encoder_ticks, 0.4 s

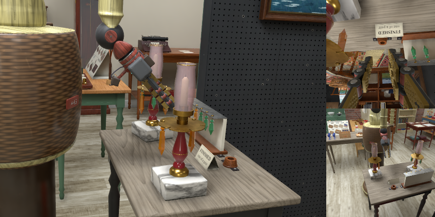R joints -37 -2 85 98 8 -44 -1, 402 248 233, 60 33 -73, -50 87 -1, 30. Torso joints 469. Base. Camera 683 -865 524, -25 93 -26, 96 27 6
1627,2022,3017,3160,2136,1547,2041,30,469,0,0,2048

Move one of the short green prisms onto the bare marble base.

1535,2210,3063,2921,2209,1455,2049,30,469,0,0,2048
